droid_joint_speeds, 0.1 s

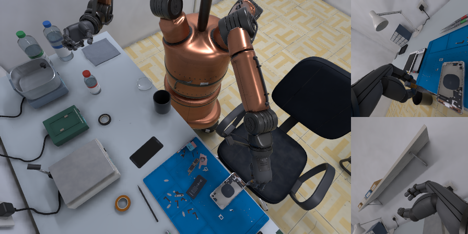R joints 31 -2 -4 132 136 62 -78, 464 -349 384, 79 60 15, 59 -80 12, 29, tips 13 18 105, 20 60 105, 5 60 105, -9 34 55. L joints -29 69 -64 66 49 21 -16, 719 216 120, 15 11 -98, -95 -25 -18, 5, tips 7 -30 102, 18 -47 105, 5 -49 106, -8 -26 62. Torso joints 40. Camera 874 -43 793, -47 -3 -88, -13 99 3

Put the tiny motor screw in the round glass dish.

[0.01, 0.01, -0.01, -0.01, -0.01, 0.01, 0.01, 0.63, 0.000, 0.000, 0.000, 0.000, 0.000, 0.000, 0.000, 0.000, 0.000, 0.000, 0.000, 0.000, 1.01, -0.66, 1.67, -0.11, -0.16, 0.07, -2.04, 1.00, 0.000, 0.000, 0.000, 0.000, 0.000, 0.000, 0.000, 0.000, 0.000, 0.000, 0.000, 0.000, 0.000]
